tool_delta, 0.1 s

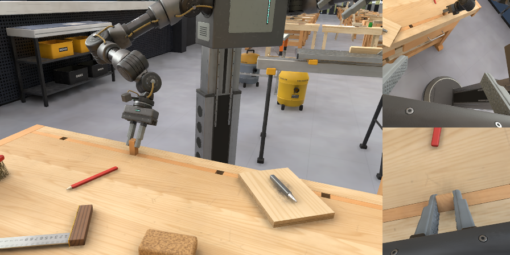R -182 446 933, -20 84 -50, -93 0 37, 21. L 456 20 1068, -77 63 -10, -31 -23 92, 110. Camera 485, 1 38 92, 100 -2 0

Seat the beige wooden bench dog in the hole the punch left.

R491500512500500500479 L500500500
